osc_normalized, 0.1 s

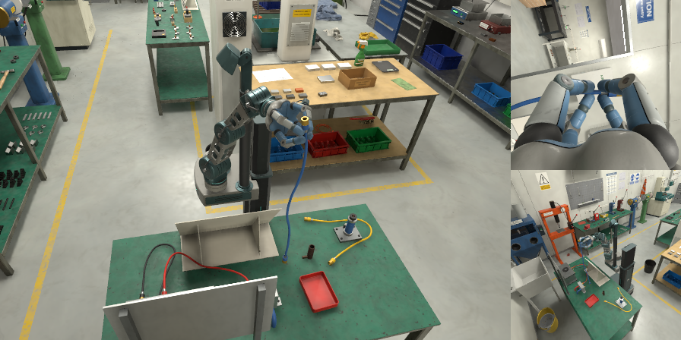R -114 667 755, -25 96 12, 81 14 57, 14, tips 0 -16 155, 17 0 156, 0 17 156, -16 0 155. Base. Camera 194 1364 1271, -19 -73 -66, -98 22 4

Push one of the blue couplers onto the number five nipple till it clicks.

[0.000, 0.000, 0.000, 0.000, 0.000, 0.000, 0.99, 0.000, 0.000, 0.000, 0.000, 0.000, 0.000, 0.000, 0.000, 0.000, 0.000, 0.000, 0.000, 0.000, 0.000, 0.000]
